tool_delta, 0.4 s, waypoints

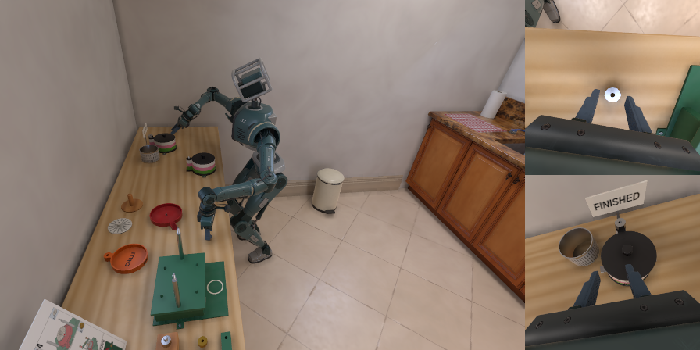R -543 820 1731, -69 71 -12, -18 0 98, 46. L -181 929 920, 0 100 0, 0 0 -100, 46. Base. Camera 1769, 4 55 84, 100 -7 0

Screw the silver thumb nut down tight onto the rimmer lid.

L500500521500500500500
